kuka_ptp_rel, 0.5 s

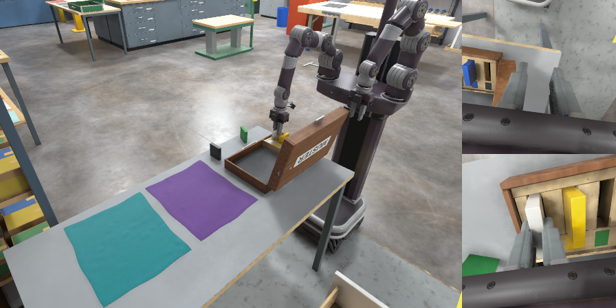R joints 5 50 11 108 0 11 -5, 428 -219 84, 1 0 -100, 0 100 0, 15. L joints -18 -2 24 132 -1 27 18, 287 117 259, 0 0 -100, 0 100 0, 32. Torso joints 793. Base. Camera 1581 612 893, -57 -59 -57, -73 69 1

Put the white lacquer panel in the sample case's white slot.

R: PTP_REL {A1 0.04, A2 1.81, A3 0.51, A4 -1.26, A5 0.11, A6 -1.04, A7 -0.15}
R: GRIP(0.0)
L: PTP_REL {A1 -0.02, A2 0.08, A3 -0.01, A4 -0.08, A5 -0.01, A6 0.03, A7 0.03}
